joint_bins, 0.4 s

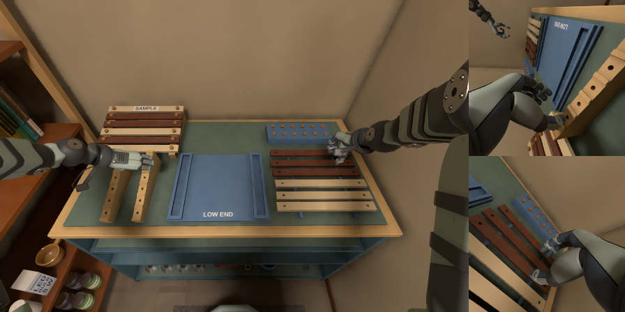R joints 139 3 -23 104 -23 2 -9, 560 -310 182, 1 0 -100, 100 1 1, 32, tips 13 17 105, 20 62 105, 5 62 105, -8 34 56. L joints 129 36 -6 90 -33 -27 -114, 550 303 133, 47 0 -88, -3 100 -2, 40, tips 13 -14 104, 18 -66 105, 4 -66 105, -10 -66 102. Torso joints 740. Base. Head 0 49. Camera 133 1 671, 66 0 -75, 0 -100 0

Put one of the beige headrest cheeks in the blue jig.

128 128 128 128 128 128 128 104 128 128 128 128 128 128 128 128 128 128 128 128 116 130 131 121 124 129 123 128 128 128 128 128 128 128 128 128 128 128 128 128 128 128 128 128 128 128
